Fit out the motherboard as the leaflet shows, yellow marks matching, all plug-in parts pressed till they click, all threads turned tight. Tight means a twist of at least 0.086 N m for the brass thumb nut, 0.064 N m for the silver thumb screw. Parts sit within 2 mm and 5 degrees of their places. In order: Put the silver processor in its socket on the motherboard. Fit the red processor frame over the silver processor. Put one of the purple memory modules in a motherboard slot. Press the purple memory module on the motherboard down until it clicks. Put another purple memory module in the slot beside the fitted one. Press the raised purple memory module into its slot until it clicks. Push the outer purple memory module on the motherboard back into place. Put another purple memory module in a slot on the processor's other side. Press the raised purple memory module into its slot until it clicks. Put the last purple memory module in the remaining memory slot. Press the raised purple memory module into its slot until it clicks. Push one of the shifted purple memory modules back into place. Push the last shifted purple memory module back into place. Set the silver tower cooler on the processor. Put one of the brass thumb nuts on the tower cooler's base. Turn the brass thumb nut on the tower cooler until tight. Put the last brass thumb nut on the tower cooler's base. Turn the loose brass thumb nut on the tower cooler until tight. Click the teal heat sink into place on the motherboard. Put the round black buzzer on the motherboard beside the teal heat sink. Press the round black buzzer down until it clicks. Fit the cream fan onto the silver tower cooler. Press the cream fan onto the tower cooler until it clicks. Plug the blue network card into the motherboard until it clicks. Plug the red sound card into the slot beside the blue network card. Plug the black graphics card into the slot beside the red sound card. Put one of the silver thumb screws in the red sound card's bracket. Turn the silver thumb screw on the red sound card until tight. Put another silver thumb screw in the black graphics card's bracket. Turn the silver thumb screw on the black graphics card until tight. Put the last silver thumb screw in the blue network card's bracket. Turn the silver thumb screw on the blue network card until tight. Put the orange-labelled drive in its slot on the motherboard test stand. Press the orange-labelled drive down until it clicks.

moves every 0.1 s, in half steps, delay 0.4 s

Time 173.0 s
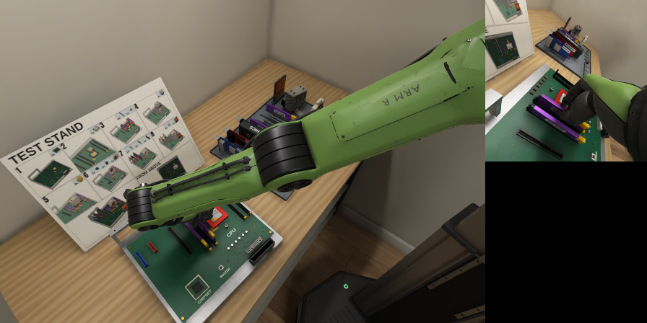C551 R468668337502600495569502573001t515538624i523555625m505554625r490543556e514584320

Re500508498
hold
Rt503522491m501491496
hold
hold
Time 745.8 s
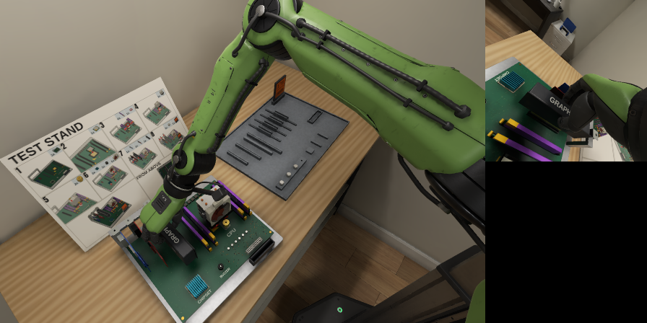C551 R452658324489599511429500430026t515526624i524567626m506567625r490543556e511553362

R502506500
R502508500e498510498
R500508498e498510498
R498508498e496510498
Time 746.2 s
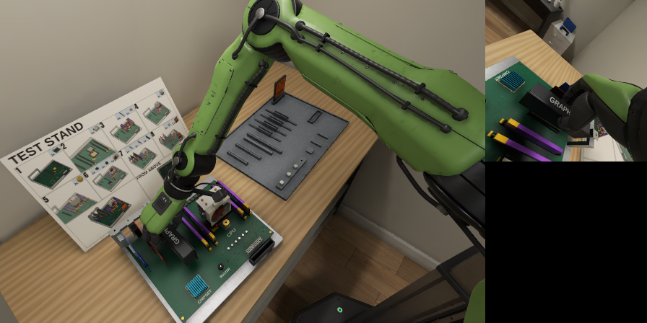C551 R452659324489599511429500430026t515526624i524567626m506567625r490543556e511554362

R500510498e498510498
R502512500e500512500
R504514502e502512502
R504516504t505523493e504514504
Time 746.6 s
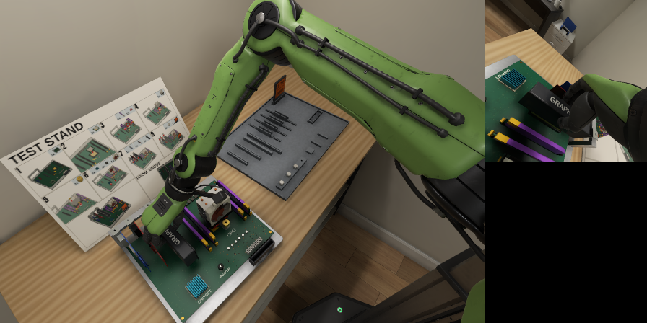C551 R452661324489599511429500430026t514526624i524567626m506568625r490543556e511556362

R504518504t504522493i498486496m499487495e504514504
R504520504e504512504
R494502502500500498500e500498500
Re498496500
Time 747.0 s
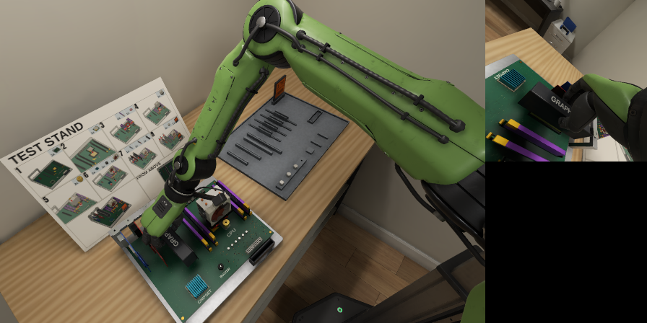C551 R451661324489599511429500430026t513527623i524567626m506568626r490543556e511557361

hold
hold
hold
R502502502498500504500
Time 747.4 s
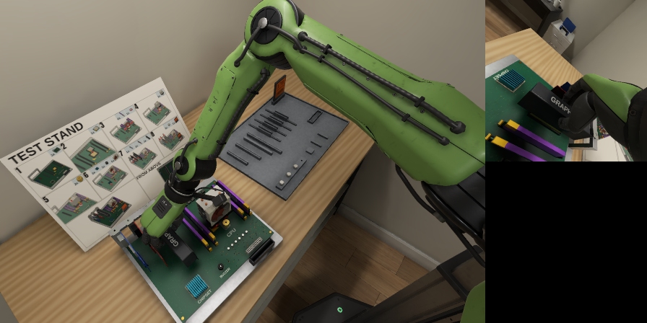C551 R451661324488599511429499430026t514526623i524566625m506567625r490543556e511558361

R506502504494500508500t502525493i499489497m500491496
R508502506492500510500
R506504504494500510500
R504504502496500508500
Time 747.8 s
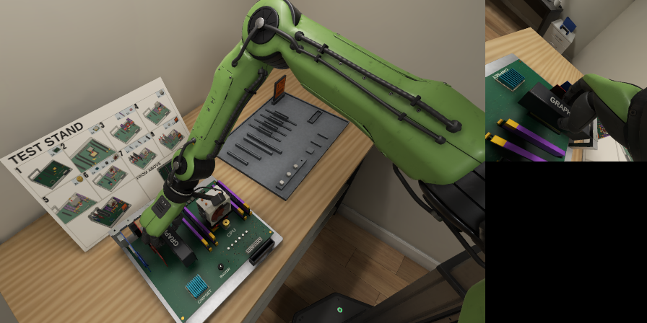C551 R451662324489599511429499430026t515524624i524565625m506566625r490543556e511557361

hold
hold
hold
hold
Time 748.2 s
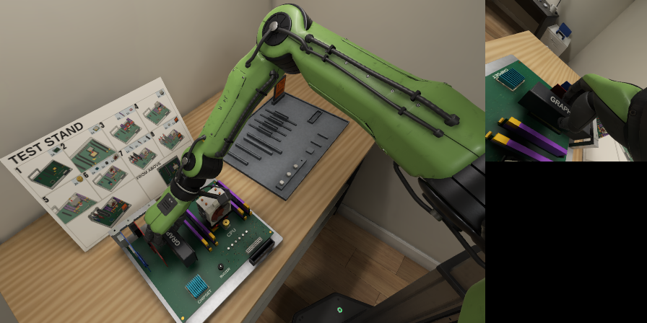C551 R452662325482598506429492430026t514526623i524567626m506567625r490543556e517563367

R502506500
R502508500
R502510500
R500512502
R500514502
R500514502t504524493i498487496m500488495
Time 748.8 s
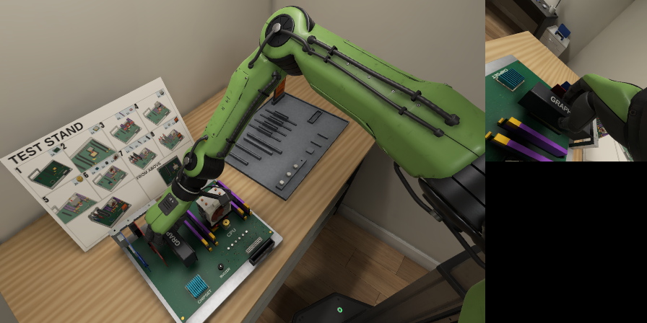C551 R452662325482598506429491430026t514526623i524567626m506567625r490543556e518564367

hold
hold
hold
hold
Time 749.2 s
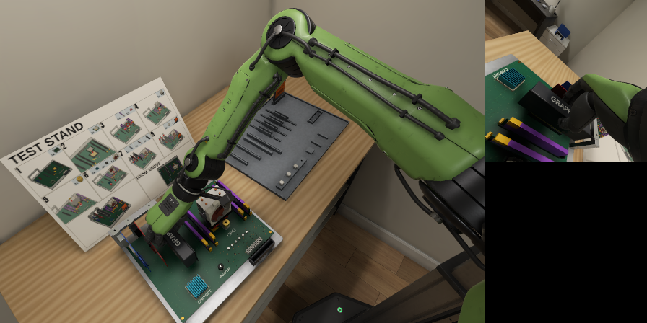C551 R452662324481598506429491430026t514526623i524566626m506567625r490543556e518565367

R502506502
R502500502
R502498502
R502500502
hold
